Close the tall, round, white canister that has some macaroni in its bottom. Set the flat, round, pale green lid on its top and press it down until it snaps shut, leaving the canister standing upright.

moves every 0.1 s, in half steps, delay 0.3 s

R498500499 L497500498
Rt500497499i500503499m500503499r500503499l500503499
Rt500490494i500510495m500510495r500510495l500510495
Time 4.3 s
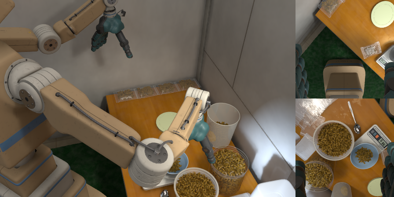C542 R544731428500600500414500551156t500404681i543593684m514593684r486593684l457593684e502656356 L458695558499600500586500448156t500597680i543407683m514407683r486407683l457407683e393658516

Rt500481487i500520488m500520488r500520488l500520488
Rt500479485i500519488m500519488r500519488l500519488
Rt500480484i500519487m500519487r500519487l500519487
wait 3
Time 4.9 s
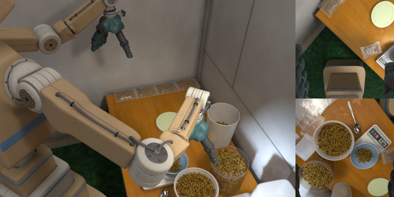C542 R544731428500600500414500551156t500388670i543612673m514612673r486612673l457612673e502656356 L458695558499600500586500448156t500597680i543407683m514407683r486407683l457407683e393658516

R496500505501502498500t500499499 L499502502501500498500
R494500528504510495500i500498501m500498501r500498501l500498501 L504500511504500495500
R491502558508518493500t500503502i500497501m500497501r500497501l500497501 L508496519507498490500
R489504584509522492500i500500499m500500499r500500499l500500499 L508492526508498489500
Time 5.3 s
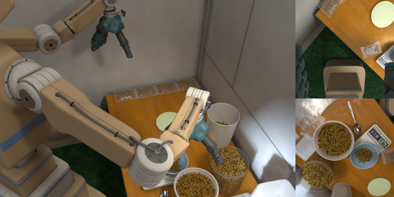C542 R544731428501600500414500552156t500378661i543621666m514621666r486621666l457621666e502656356 L458695558500600500586500448156t500597680i543407683m514407683r486407683l457407683e393658516

R487506600509524492500t500508506i500498501m500498501r500498501l500498501 L503490530508496489500
R486506605509524492500t500501501 L496486535508496489500
R486506605510522490500t500506505i500497502m500497502r500497502l500497502 L494484538508496489500
R486504605510522490500t500500501i500497501m500497501r500497501l500497501 L488482536509496492500
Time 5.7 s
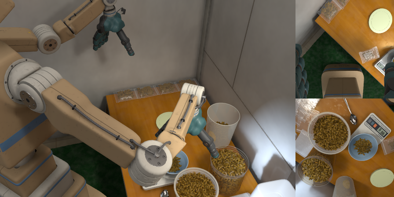C542 R542731443506600505422501563156t500379663i543618668m514618668r486618668l457618668e501671367 L461694563506600505586497449156t500597680i543407683m514407683r486407683l457407683e392659517

R486504605510522490500t500501500i500499500m500499500r500499500l500499500 L482484531508494493500
R485504606510522490500t500509506i500496503m500496503r500496503l500496503 L478486529506494495500
R486506605509522492500t500504503i500496503m500496503r500496503l500496503 L478486526506496495500
R488506606510522490500t500501501i500495503m500495503r500495503l500495503 L479484524505496496500
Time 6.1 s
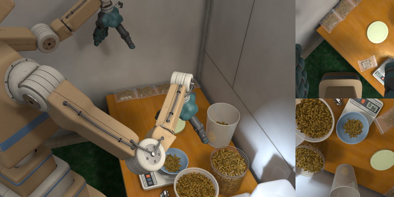C542 R540732466514599510435501576156t500383666i543615669m514615669r486615669l457615669e496687388 L459690571513599511588494452156t500597680i543407683m514407683r486407683l457407683e388660520

R486506605510522490500t500500501i500495503m500495503r500495503l500495503 L483488520505496496500
R486504605512524491500 L488492513504498498500
R488504606512524491500t500502502 L490496507503500500500
R488506606510522490500 L493498502
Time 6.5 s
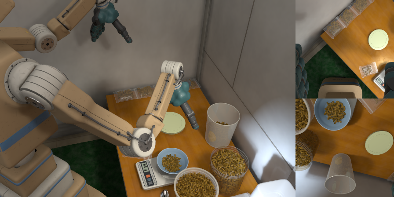C542 R538733490522597514450499586156t500386668i543611672m514611672r486611672l457611672e488695412 L455686577515598516589493455156t500597680i543407683m514407683r486407683l457407683e385661523

R486506605511522488500t500508505i500496502m500496502r500496502l500496502 L494500501
R487506603511522488500t500501501i500501500m500501500r500501500l500501500
R489506602510522490500t500506504i500499501m500499501r500499501l500499501
R489504597510522490500t500499499i500501499m500501499r500501499l500501499
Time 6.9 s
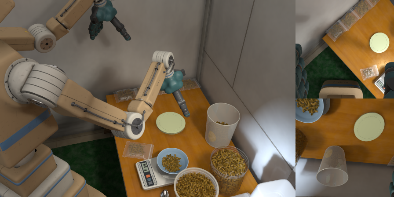C542 R535734513530594516466495594156t500388670i543608674m514608674r486608674l457608674e479695434 L454686579516597518589493455156t500597680i543407683m514407683r486407683l457407683e385661523

R489504587511520488500
R490504573510516490500i500501500m500501500r500501500l500501500
R492504557506510495500t500498499i500501500m500501500r500501500l500501500
R498504529505504496500
